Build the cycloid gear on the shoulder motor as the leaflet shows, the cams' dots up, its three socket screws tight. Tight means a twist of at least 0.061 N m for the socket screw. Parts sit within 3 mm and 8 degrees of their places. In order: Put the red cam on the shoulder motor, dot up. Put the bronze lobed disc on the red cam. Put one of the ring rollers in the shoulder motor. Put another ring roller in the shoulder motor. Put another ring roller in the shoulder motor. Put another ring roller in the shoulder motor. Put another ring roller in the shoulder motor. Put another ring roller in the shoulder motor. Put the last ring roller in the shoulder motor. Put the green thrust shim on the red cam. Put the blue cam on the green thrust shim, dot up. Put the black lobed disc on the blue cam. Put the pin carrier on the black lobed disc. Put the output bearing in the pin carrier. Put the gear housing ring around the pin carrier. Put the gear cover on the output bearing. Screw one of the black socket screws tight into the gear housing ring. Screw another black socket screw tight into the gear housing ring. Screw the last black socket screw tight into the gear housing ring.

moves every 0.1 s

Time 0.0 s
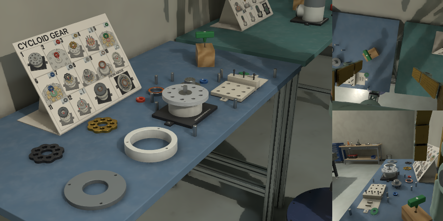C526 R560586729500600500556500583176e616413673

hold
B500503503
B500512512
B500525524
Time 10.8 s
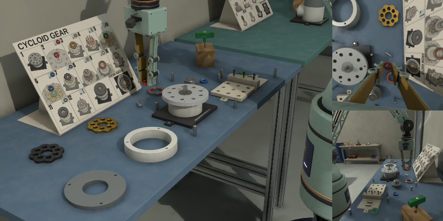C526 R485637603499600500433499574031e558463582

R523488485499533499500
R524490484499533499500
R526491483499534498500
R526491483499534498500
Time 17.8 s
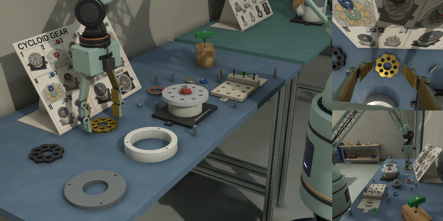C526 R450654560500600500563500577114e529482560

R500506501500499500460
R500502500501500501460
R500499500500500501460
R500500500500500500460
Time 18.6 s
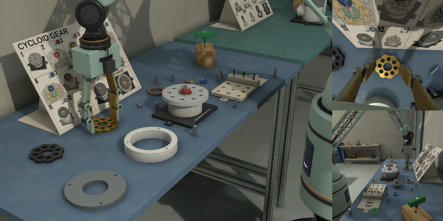C526 R450655560500600500563500578091e530482560

R522473507
R538471512500499500500
R549471516500498499500
R554473518500498498500
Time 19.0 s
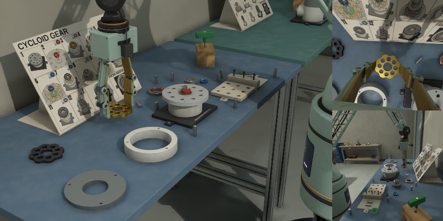C526 R465643565498600500561502579091e545470562

R555475519500497497500
R556474519500497497500
R555475519501498497500
R556476518501498497500
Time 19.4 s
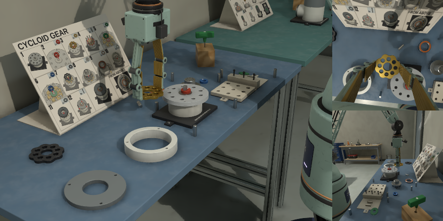C526 R489632573497600500558502581091e566457566

R556478518501498497500
R553482518500498497500
R543498515500498497500
R530513511
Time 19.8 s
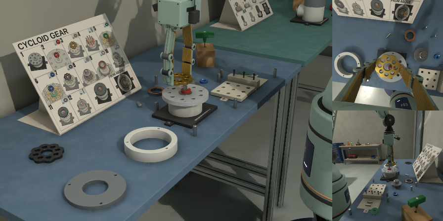C526 R512626581497600499555502583091e585449569

R515519505501499497500
R506515502
R501509500
hold
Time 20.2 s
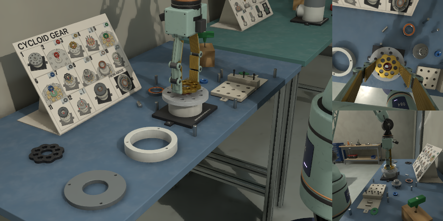C526 R516633582500600500555500584091e580451570

hold
hold
R500504500
R500509500
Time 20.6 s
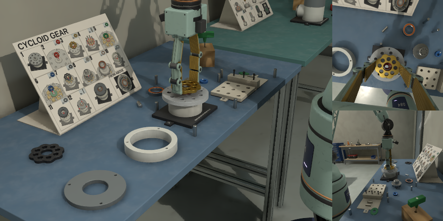C526 R516634582500600500555500584091e580451570

R500510500
R500506500
R500503500
hold
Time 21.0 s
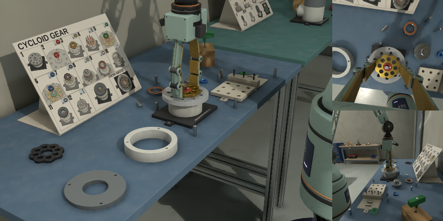C526 R516637582500600500555500584091e577452571

hold
R500499500
hold
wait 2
R500500500500500500511
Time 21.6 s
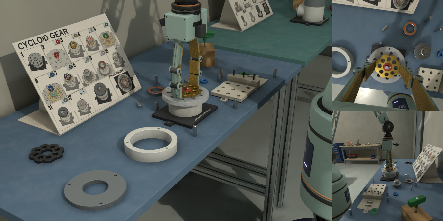C526 R516637582500600500555500584091e577452571

hold
hold
hold
R499497500
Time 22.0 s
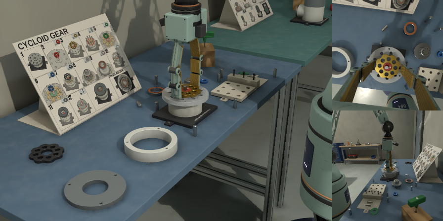C526 R516637582500600500555500584103e577452571

R498489501
R494483502502502501460
R487485504507507502460
R482488504510510504460
